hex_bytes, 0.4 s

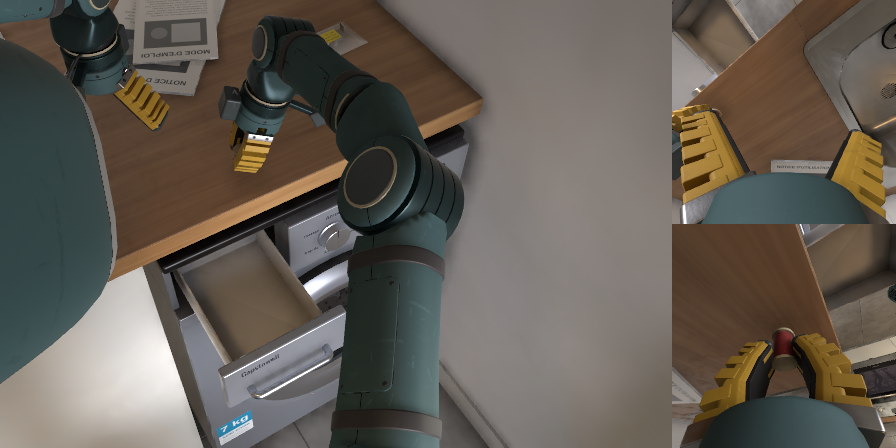R -116 744 716, -34 94 -8, 21 -1 -98, 19. L -271 625 662, 0 100 0, -98 0 22, 87. Camera 995, 2 79 62, 100 -3 0

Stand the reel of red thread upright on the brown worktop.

8437E08D58008007FFD988008038008008007FF009
